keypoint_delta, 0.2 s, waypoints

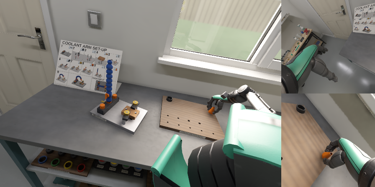R 508 436 597, 0 100 0, -20 0 98, 22, tips 15 28 124, 24 65 125, 6 65 125, -10 41 57, -22 41 52. L -357 -1 225, 0 100 0, 80 0 -60, 96, tips 15 12 123, 21 -106 124, 4 -106 125, -13 -107 122, -28 -104 102. Base. Head -53 26. Camera 488, 8 53 84, 99 -14 0

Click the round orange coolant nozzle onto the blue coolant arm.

R471471498497500515504500486t501515496i499493498m500493498r500501499l500501499 L500500500
